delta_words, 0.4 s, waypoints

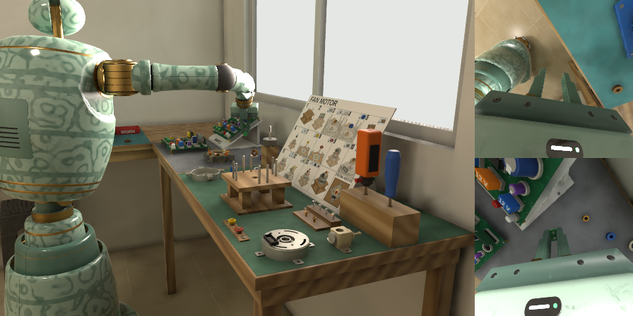R 32 299 1689, 4 94 33, 99 0 -14, 13. L -691 294 1734, 0 100 0, 51 0 86, 32. Base. Camera 389, 0 24 97, 100 1 0

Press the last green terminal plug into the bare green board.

R left 76 up 35 away 35 ccw 6 close 13 L down 1 ccw 1
